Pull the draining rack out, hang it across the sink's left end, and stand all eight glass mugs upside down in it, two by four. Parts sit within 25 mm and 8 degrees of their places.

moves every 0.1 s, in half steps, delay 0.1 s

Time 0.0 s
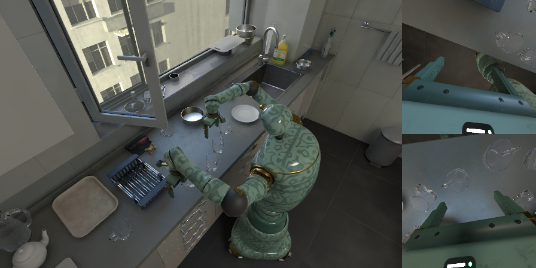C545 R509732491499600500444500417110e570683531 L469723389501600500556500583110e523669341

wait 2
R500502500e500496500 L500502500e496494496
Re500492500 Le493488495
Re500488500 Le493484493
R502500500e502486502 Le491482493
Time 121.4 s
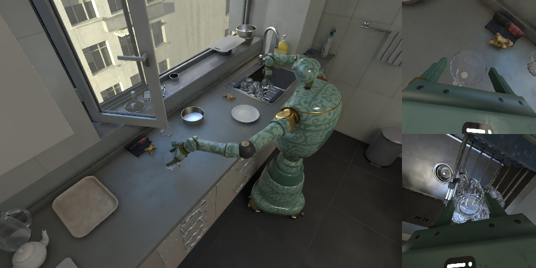C545 R636766676501600500491500400069e704706652 L441762464426567509512500599098e551714437

R500536502 L492516501
R498530504 L494510499
R498524504 L498506498
R500518504 L500502500500500500460
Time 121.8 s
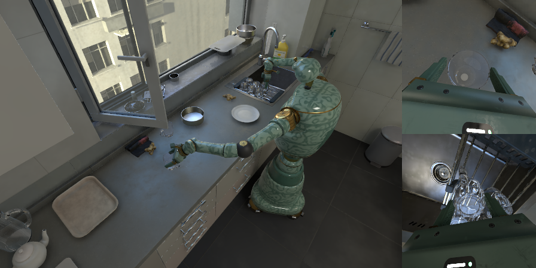C545 R635774677501600500491500400069e703709652 L440765464426567509512500599098e549715439

R500514504 L500500500500500500460
R500510502 L500500498500500500460
R500504500 L502500498500500500490
R500500500 L502500498500500500490
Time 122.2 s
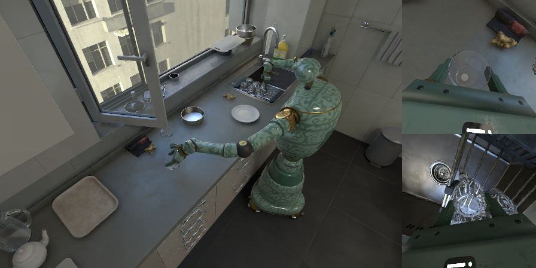C545 R635777678500600500491500400069e702711652 L440765464426567509512500599077e549715439

L500500500500500500490
hold
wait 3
R502500500500500500510
R502500498500500500508
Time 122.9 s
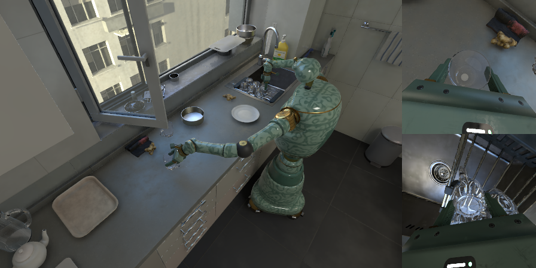C545 R635777678500600500492500400069e702711652 L440765464426567509512500599077e549715440

hold
R500498500
R500494500 L502494500
R500488500 L502484500
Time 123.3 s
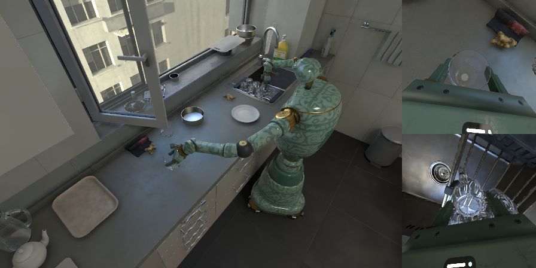C545 R635777678501600500492500400077e702711652 L440765465426567509512500599077e549715439

R502476500 L500464498
R502460500 L502444498
R498450496500498502523 L506428497
R489446489501494506500e502476500 L508422497
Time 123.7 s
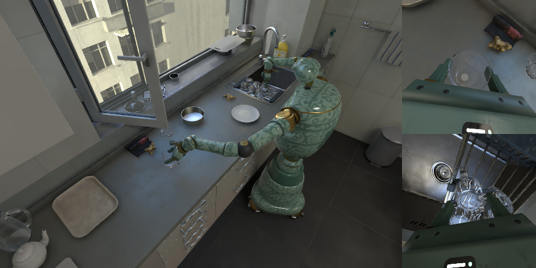C545 R635769677500600500492500400078e703708652 L440755464426567509512500599077e550713438

R474450477501488512500e502480500 L517422492
R458460464502480518500e502492500 L529430487502500500500
R445470451502474524500e500502500 L542442494506498495500
R434476444503470530500e500504500 L554460513509498487500
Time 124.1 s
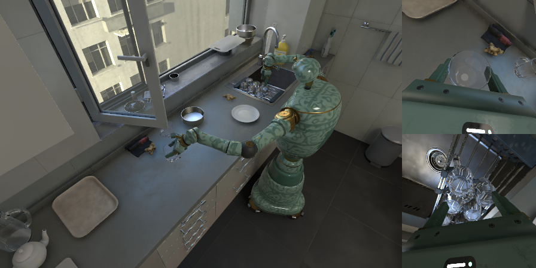C545 R626759670487599501506502400100e704705652 L446739463427568509511498599077e554709432

R430480441503468532500 L560480538514496478500
R430480441501466532500 L561496568519496472500
R428480439501466532500 L561506586523494466500
R427480437501466532500 L562512594524494463500
